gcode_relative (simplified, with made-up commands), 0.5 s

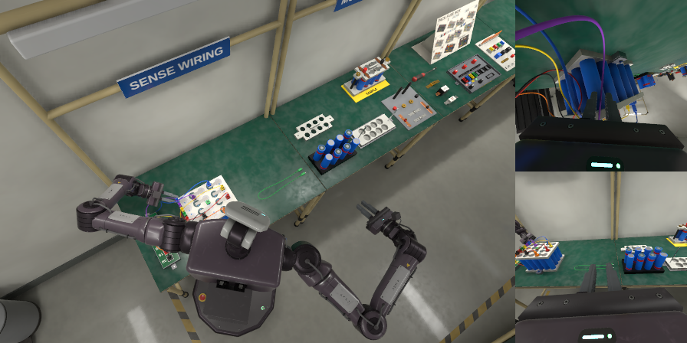R 347 -466 375, 66 67 -34, 71 -70 0, 18. L 320 360 114, 7 -88 -46, 93 -11 35, 14. Base. Camera -138 -27 1560, 43 1 -91, 16 -99 7

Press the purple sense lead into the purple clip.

T1 G91 G1 X-0.1 Y-0.3 Z-0.1
T2 G91 G1 X-0.2 Y-3.3 Z-1.4 A0.0 B0.0 C0.0 S11.4
